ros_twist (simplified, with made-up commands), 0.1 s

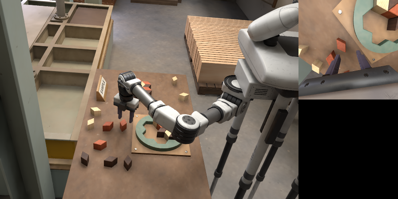R 728 -14 92, -1 0 -100, -91 41 1, 50. Base. Camera 683 1073 1020, -4 -80 -59, -100 -1 9

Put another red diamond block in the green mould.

twist: {linear: {x: 0.207, y: -0.019, z: -0.054}, angular: {x: 0.02, y: 0.00, z: 0.10}}
gripper: {position: 0.050}
cmd_vel: {linear: {x: 0.000, y: 0.000}, angular: {z: 0.00}}
